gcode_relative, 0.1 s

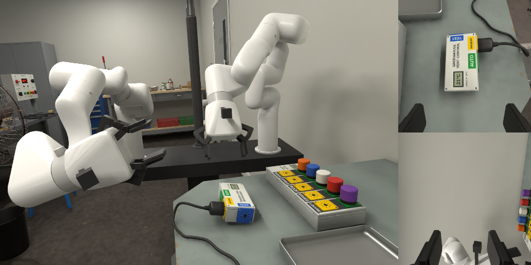R 724 -126 219, 6 95 31, -1 31 -95, 56. L 545 48 116, 57 -1 -82, 0 -100 1, 89. Camera 1152 -41 337, -97 3 -25, 5 100 -7

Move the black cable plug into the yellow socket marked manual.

G4 P0
